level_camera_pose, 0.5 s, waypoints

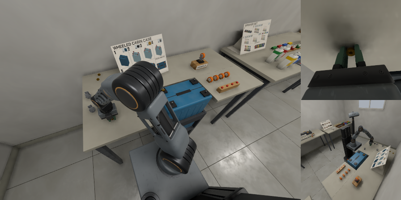R -244 600 328, -1 100 0, 93 1 37, 22. Base. Head -22 52. Camera 612, 0 79 62, 100 0 0
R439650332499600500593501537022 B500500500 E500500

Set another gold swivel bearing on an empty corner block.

R440639332499600500593501537001
